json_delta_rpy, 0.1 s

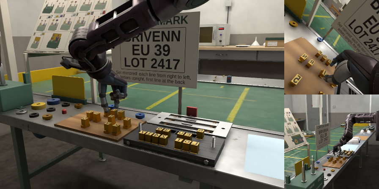R 440 9 53, -1 -2 -100, 100 -2 -1, 18, tips 13 18 104, 12 60 105, 5 36 62, -8 34 55, -18 33 50. Base. Camera -54 -371 242, 84 48 -24, 49 -87 -1

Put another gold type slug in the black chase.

{"arm": {"position": {"x": -0.8, "y": 13.6, "z": -3.8}, "grip": 0.21}}
